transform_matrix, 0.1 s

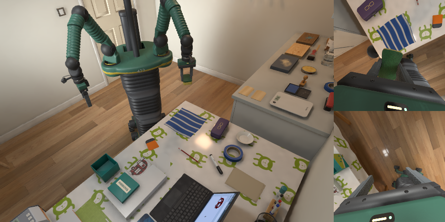R 400 -393 263, 1 -3 -100, -94 -33 0, 110. L 428 280 295, 0 0 -100, -13 -99 0, 49. Base. Camera 1504 -90 1026, -73 15 -67, 25 97 -6
right matrix: 0.331 -0.944 0.007 0.400 -0.943 -0.331 -0.026 -0.393 0.027 0.002 -1.000 0.263; gripper: 0.110
left matrix: 0.992 -0.130 -0.001 0.428 -0.130 -0.992 -0.003 0.280 -0.001 0.003 -1.000 0.295; gripper: 0.049
base: 0.000 0.000 0.000

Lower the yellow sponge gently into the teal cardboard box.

right matrix: 0.331 -0.944 0.008 0.400 -0.943 -0.331 -0.026 -0.393 0.027 0.001 -1.000 0.263
left gripper: 0.047
base: 0.043 -0.048 0.039
